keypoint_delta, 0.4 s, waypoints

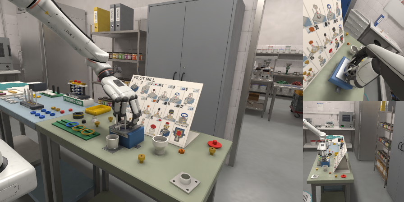R -99 272 703, 3 100 3, 82 -1 -57, 52, tips 22 29 176, 34 101 178, 9 102 177, -15 61 80, -31 60 72. Base. Camera 371, 1 25 97, 100 -5 0

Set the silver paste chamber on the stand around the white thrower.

R500500500489500506509499492t500494500i500508500m500507500r500499502l500499502 B500500500
